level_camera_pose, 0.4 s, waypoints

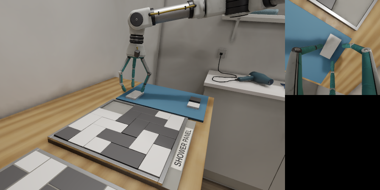R -21 258 758, 0 100 0, -91 0 41, 77, tips 0 -44 200, 39 22 199, -39 23 200. Base. Camera 303, 3 36 93, 100 -8 0
R495564440500600500409500541077t500500500i500500500m500500500 B500500500

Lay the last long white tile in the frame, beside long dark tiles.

R495570439500600500409500540077t500501500
